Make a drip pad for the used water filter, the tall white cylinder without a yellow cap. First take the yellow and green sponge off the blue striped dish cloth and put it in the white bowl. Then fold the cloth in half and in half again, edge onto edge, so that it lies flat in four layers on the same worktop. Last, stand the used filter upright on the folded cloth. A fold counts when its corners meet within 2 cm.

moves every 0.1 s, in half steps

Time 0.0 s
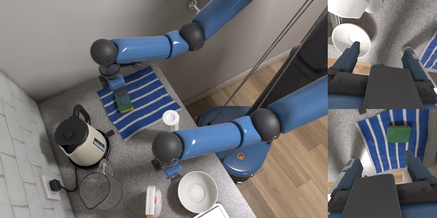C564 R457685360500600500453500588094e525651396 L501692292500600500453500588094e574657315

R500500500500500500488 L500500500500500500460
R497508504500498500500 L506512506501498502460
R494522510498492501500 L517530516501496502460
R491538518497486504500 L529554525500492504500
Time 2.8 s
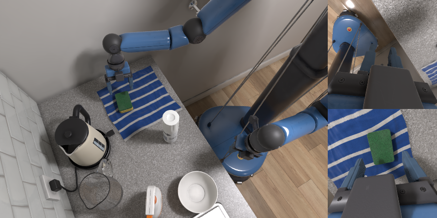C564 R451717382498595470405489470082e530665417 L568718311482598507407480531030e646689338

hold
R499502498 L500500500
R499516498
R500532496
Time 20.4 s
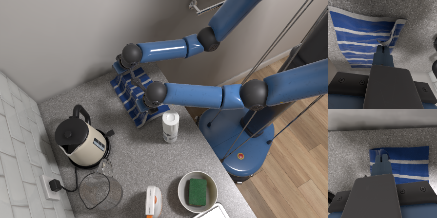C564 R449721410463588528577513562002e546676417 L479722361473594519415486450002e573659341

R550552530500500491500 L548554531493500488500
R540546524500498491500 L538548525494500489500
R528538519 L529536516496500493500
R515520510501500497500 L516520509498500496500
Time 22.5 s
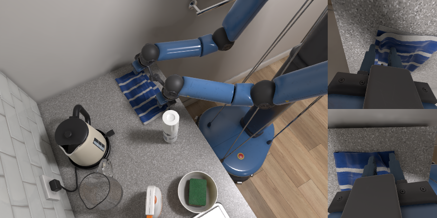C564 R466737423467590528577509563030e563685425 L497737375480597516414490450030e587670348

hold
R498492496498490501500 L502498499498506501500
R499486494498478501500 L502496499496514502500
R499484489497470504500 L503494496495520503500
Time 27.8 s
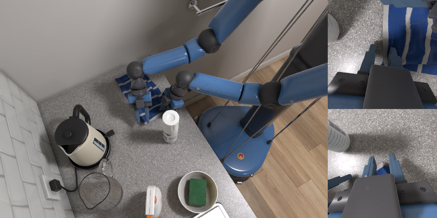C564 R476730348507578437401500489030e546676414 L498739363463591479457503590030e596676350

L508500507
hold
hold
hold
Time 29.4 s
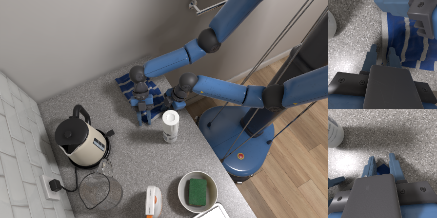C564 R477738349507578438401500489030e546676414 L499739364460591486457495590024e599678348

R500506500500500500500 L499504498500500500500
hold
hold
R500506500500500500492 L500504500499500498492
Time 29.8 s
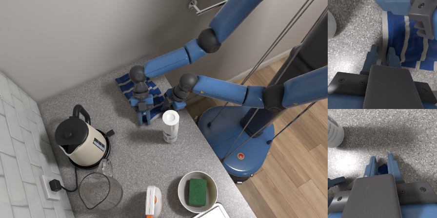C564 R477738349507577437401500489019e546676414 L499739364459590487457494590018e599678348

R503506501 L499504503
R503506501501500502493 L498504505499500498493
R503506501 L497504506
R503506501503500501494 L497504508500500500495
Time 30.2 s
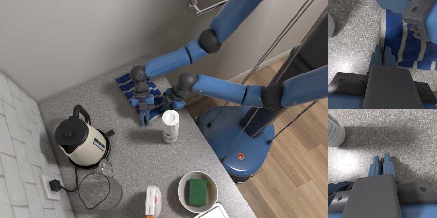C564 R478738350507578437401500489005e547676414 L499739365460590486457495590004e598678349

R504506500502500499495 L497504508500500500495
R504506500 L497504508
R507506501500500500500 L497504511
hold
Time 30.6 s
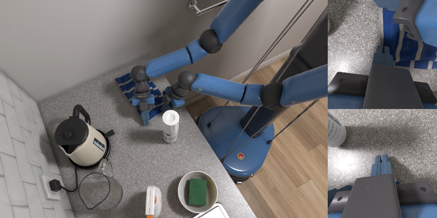C564 R479738350507578437401500489003e548677414 L498739367459590486457495590003e597677350

hold
L499504503
hold
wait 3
R504484500500500500500 L500482500503502501500
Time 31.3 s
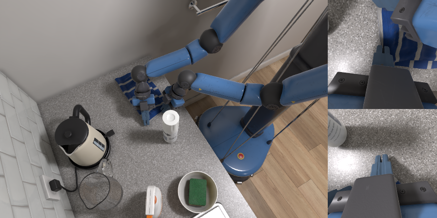C564 R479738350507578437401500489003e548677415 L498738367459590486457495590003e597677350

R504460500498500501500 L502458499505504504500
R503438496495502503500 L502438495504502507500
R504428495494502501500 L503428494502502508500
R506420494494502501500 L505418493505502509500
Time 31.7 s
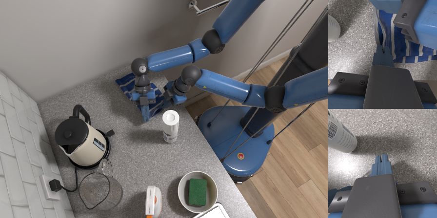C564 R479724349505576435400498490003e551679416 L499724366454588490460490591003e601679348

R505416493494502501500 L506416490505504509500
R506412490495502503500 L504410486505504509500
R505406488495502503500 L504406486505502509500
R506402486494502501500 L507402483504502507500
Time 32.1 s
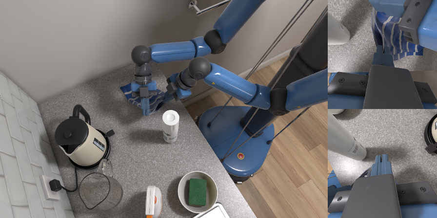C564 R481704347502573432400496493003e552680416 L500704363448585494463483591003e603681346

R508398485494502501500 L509398482504502507500
R511398483494500501500 L511398478502502508500
R511400478494500501500 L513402477502502508500
R512404476 L514404475503502505500
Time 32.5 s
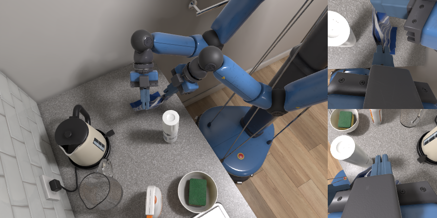C564 R483682343501570429400494494003e549677413 L503682358443582497465479592003e601679345

R512408476496500502500 L513404473503502505500
R510410477496502502500 L513410473503502505500
R509422479496502502500 L509422479503502505500
R500458500 L500458500504502503500
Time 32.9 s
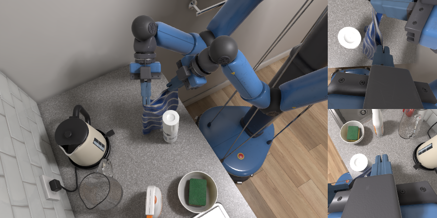C564 R485664338499569427400493495003e543673409 L505664353440580500468476592003e594676344

R486498525498502501500 L485498524503502501500
R470528550499502503500 L472528549502502499500
R461544568502502504500 L461542568504502498500
R457544577 L455544578504502498500
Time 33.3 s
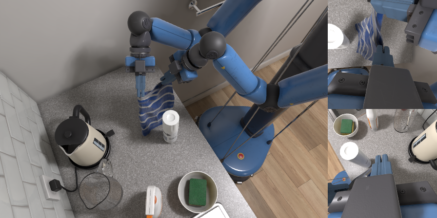C564 R478671350497569428400491496003e543674413 L498670365441581503469474591003e592675347

R456538580504502503500 L454538581504502500500
R455530582 L455530582504502500500
R454524583502502504500 L454524583504502498500
R454522583502502504500 L452522584504502498500
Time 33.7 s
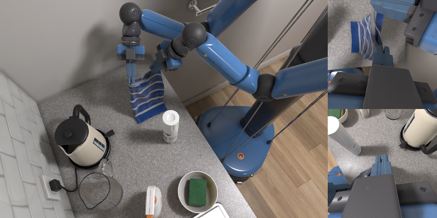C564 R468677368494570429401489497003e541674421 L488677383442582506470472591003e588670354

R454526581504504503500 L454526583504504500500
R461540568505504504500 L462540570506504499500
R470558550505504504500 L472556553508504498500
R481576533507506505500 L480574535510506497500
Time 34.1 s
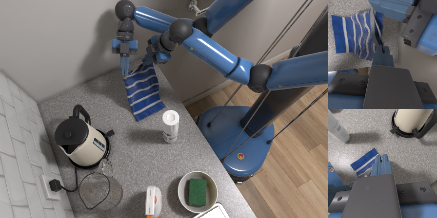C564 R460688382491572431401487500003e540674427 L480687397444582511472469591003e583664360

R489586522508506507500 L486586521510506497500
R493588513506506506500 L492592511510504497500
R497586504505504504500 L498590505507504496500
R510578485502500499500 L510580485500500496500
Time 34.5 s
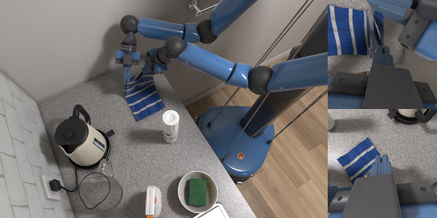C564 R459707384486574434401484502003e545677428 L479707399447583517473465590003e583665359

R522568464502496495500 L522570464493496495500
R531562447503492492500 L528564451489492492500
R535558441502492490500 L532562445488492490500
R534554444500492491500 L530558446489492492500
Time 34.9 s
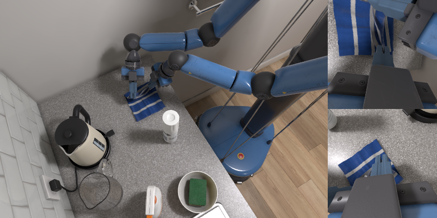C564 R466721372495575434401490497003e547678424 L485721388452587507467474591003e587669356

R529550448500494491500 L526554455489492492500
R523542458501496493500 L522546464490494494500
R519532467500496496500 L516536474491496496500
R511518483 L510522485
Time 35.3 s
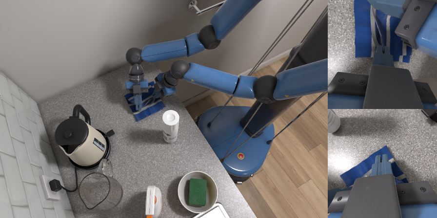C564 R470730364501575434400495493003e548678421 L489731381455589499462481591003e590672354

hold
hold
hold
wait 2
R501506486 L501504486
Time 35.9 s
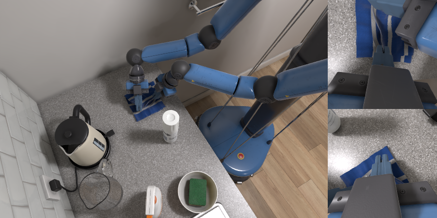C564 R471730364501575434400495493003e548678421 L489731381455589499462482591003e590672354

R504512473 L505510470
R506516465 L507518462
R505520463 L508522460
R504522469 L506522465
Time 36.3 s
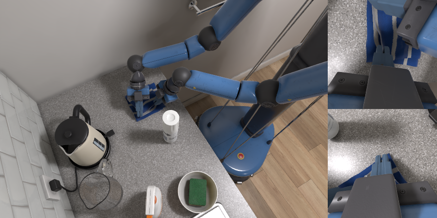C564 R472733357501575434400495493003e547677418 L490734373455589499462482591003e593674350

R503518476500500500527 L505518475499500498527
R502510487 L502512487
hold
hold
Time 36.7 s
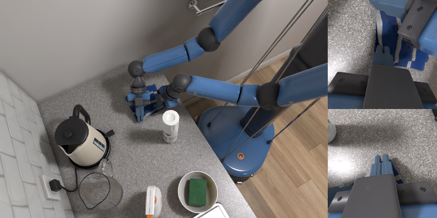C564 R472736354501575434400495493012e546677417 L490737370456590499462482591005e593675349

hold
hold
hold
hold
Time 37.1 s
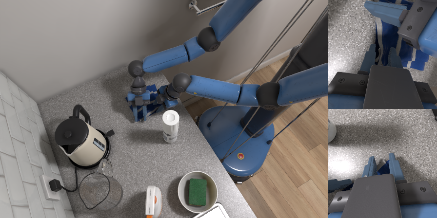C564 R472736354501575434400495493030e546677417 L491737370456590499462482591030e593675349

hold
R497484504502502499500 L510480497499500503500
R494472506504506500540 L519460492496500505540
R488468511505508502540 L537446485494500506540
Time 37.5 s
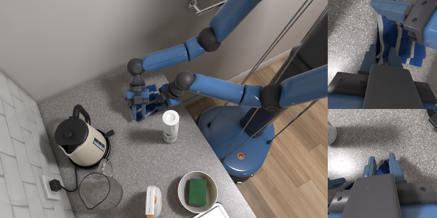C564 R471732355499577436400495496030e547677417 L493731369454589497463483591030e596677348

R485472519506508503540 L558440476492502506540
R484478525506510503540 L571440472491502509540
R488486529506510503540 L574444468491502509540
R497490538508512503540 L573448464489504510538
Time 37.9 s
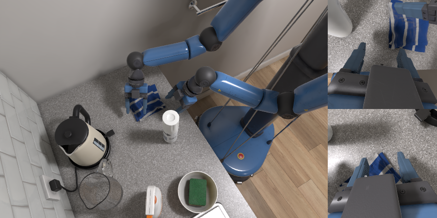C564 R468728359493579439400493502063e548678418 L506720363449585493465486593070e612684344

R510490549511514503531 L570450461488506511500
R530486561512516505500 L550456458485510515500
R550484573510516506500 L529460457484514517500
R554482580510514506500 L513460457484514517500
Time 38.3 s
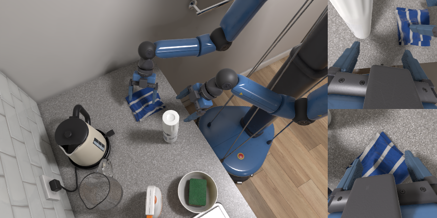C564 R475725375483584448402488514094e561684423 L518709353438577489475493596094e627688340

R547480584509512504500 L506456456488512515500
R535480588506508503500 L503448455491512514500
R526480592506506503500 L503442453490510512500
R521478591504506503500 L503438453491508509500
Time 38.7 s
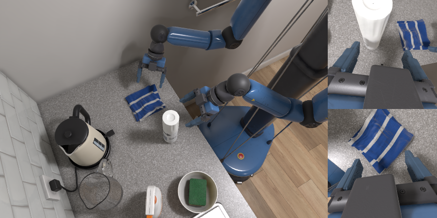C564 R483720395476585454403484520094e573688429 L519697343429570489483498599094e632689337

R518478585504504503500 L504440457495508507500
R512482570503502501500 L502450465497506506500
R508488550503502501500 L500464475
R504494525 L498480488498500501500
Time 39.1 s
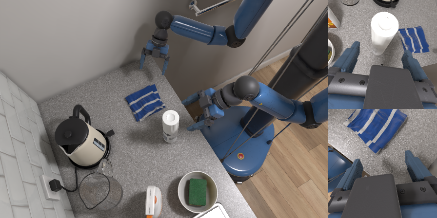C564 R485717408474586456404482522094e577688431 L519687336426567491487500599094e631689336

hold
hold
hold
R500498500 L483510498
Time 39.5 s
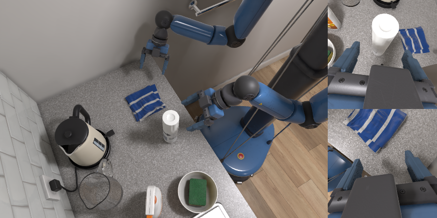C564 R485717408474586456404482521094e577688431 L519687336427567490487500599094e630689336

L464518496
L452524494
L449526493
L449526493
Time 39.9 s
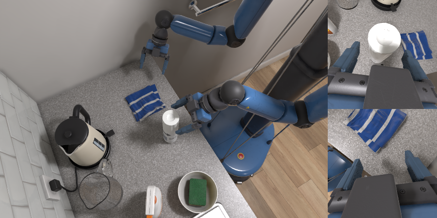C564 R485717408474586456404482521094e577688431 L508693335427567490487500599094e624688337

L453522493
L463520495
L470516495
L483508498
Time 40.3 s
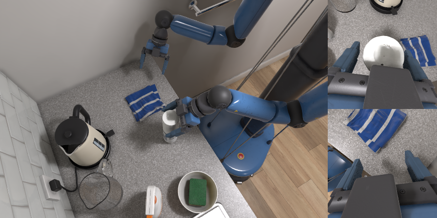C564 R485717408474586456404482521094e577688431 L500697333427567490487500599094e618686336

hold
L500500500
L500500500500500500460
hold
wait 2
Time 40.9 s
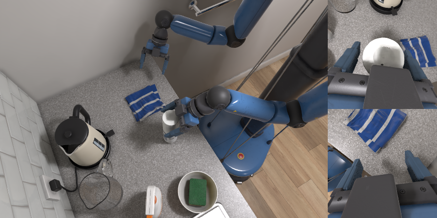C564 R485717408474586456404482521094e577688431 L500697333427567490487500599085e617686336

hold
hold
hold
hold
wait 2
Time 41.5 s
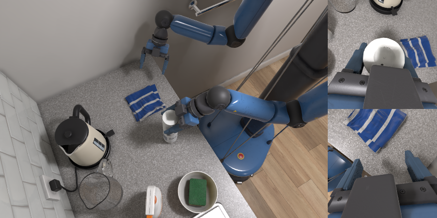C564 R485717408474586456404482521094e577688431 L500697333427567490487500599065e617686336

L491486514500502500500
L480476531500504500500
L465474554501506502500
L453482574501506502500
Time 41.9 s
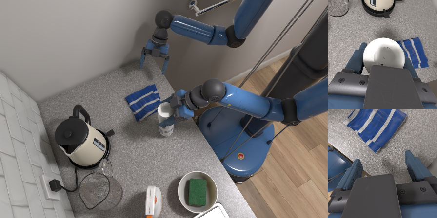C564 R485717408474586456404482521094e577688431 L494694342426567493490500600065e612685338

L445488585
L445492588500504500500
L445492588500506500500
L446490587500506500500
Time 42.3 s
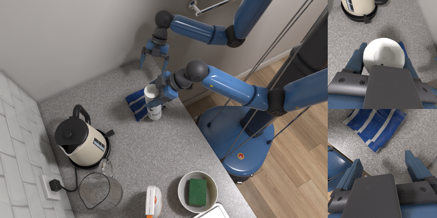C564 R485717408474586456404482521094e577688431 L481692361426567495493500600065e600679345

L448490582500506500500
L453492574500506500500
L465500557500506500500
L478506539
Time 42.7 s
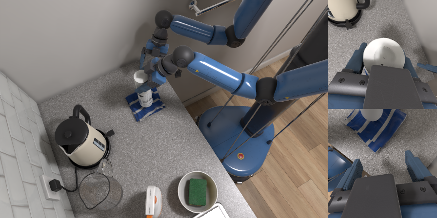C564 R485717408474586456404482521094e577688431 L472692376426567498497500600065e590672352

L491504518
hold
hold
hold
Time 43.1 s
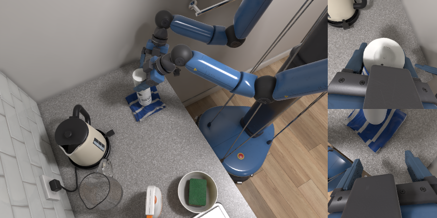C564 R485717408474586456404482521094e577688431 L471693377426567498498500600065e589671353

hold
hold
L500504500
L500510500
L502512499
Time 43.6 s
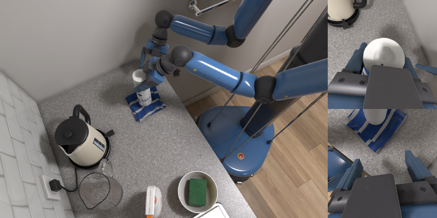C564 R485717408474586456404482521094e577688431 L471694377426567498498500600065e589671353

L502508499
L503506501
L503504501
L503502501
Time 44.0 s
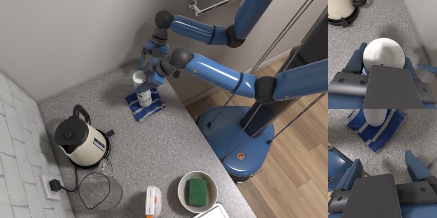C564 R485717408474586456404482521094e577688431 L471696377426567498498500600065e589671353

L502500499
L502500499
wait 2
L500502500500500500510
L500502500500500500508
hold
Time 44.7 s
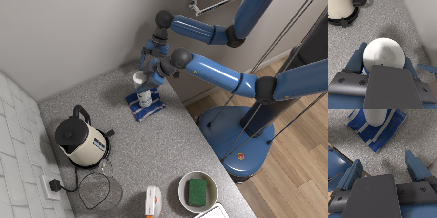C564 R485717408474586456404482521094e577688431 L471696377426567498498500600065e589671353

hold
hold
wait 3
L501498502500500500521
hold
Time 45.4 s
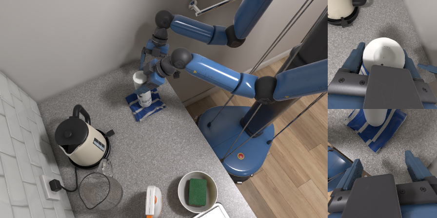C564 R485717408474586456404482521094e577688431 L471697377426567498498500600073e589671353

hold
hold
hold
hold
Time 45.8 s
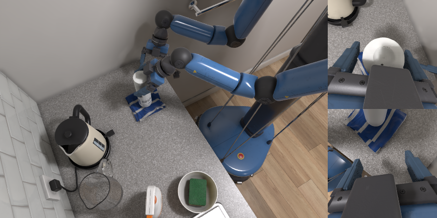C564 R485717408474586456404482521094e577688431 L471697377426567498498500600094e589671353

L509494500
L524488499
L538482500
L546476501
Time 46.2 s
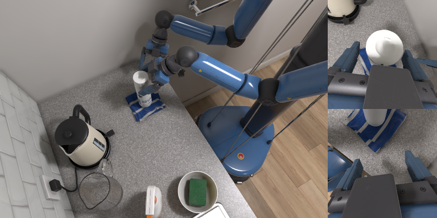C564 R485717408474586456404482521094e577688431 L477694377426567498498500600094e593674352

L550474501
L555472501
L558470503
L562470501
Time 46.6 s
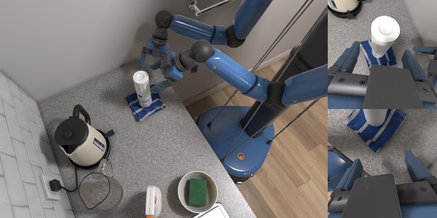C564 R485717408474586456404482521094e577688431 L490687378426567498498500600094e601678351

L557472501
L547478503
L530486500
L511494499
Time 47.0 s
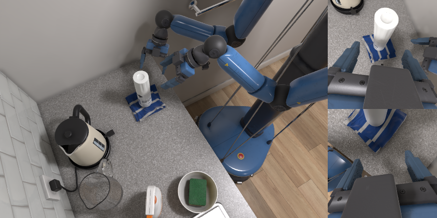C564 R485717408474586456404482521094e577688431 L498683378426567498498500600094e606681351

hold
hold
hold
L501520497500500500460
